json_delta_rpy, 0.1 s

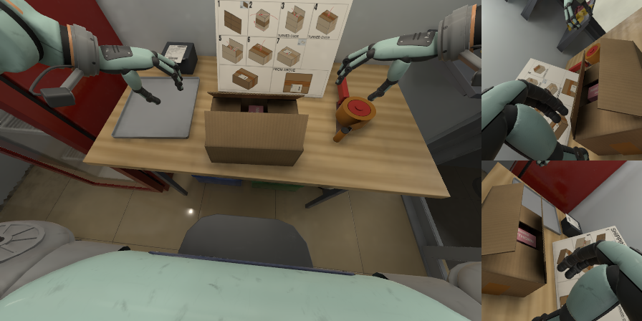R 443 -210 231, 7 12 -99, 50 86 14, 61, tips 13 2 104, 18 76 106, 3 76 105. L 399 192 230, 15 -21 -96, -55 79 -26, 44, tips 13 -11 104, 18 -68 105, 3 -68 105. Base. Camera 133 6 472, 44 5 -90, 9 -100 -1

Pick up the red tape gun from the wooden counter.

{"right": {"position": {"x": -0.9, "y": 0.6, "z": 0.4}}, "left": {"position": {"x": -0.9, "y": 0.7, "z": 0.2}, "grip": 0.54}, "base": {"forward": 3.3, "left": -1.5, "turn_left": 0.0}}
